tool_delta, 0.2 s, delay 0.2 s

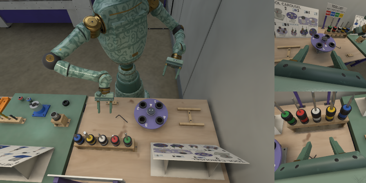R -229 795 435, -6 76 -65, -99 -10 -3, 61. L 197 718 653, -36 40 -84, -92 0 40, 75. Base. Camera 971, -2 81 59, 100 3 0

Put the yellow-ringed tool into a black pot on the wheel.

R551549562491518518500 L500500500 B500500500
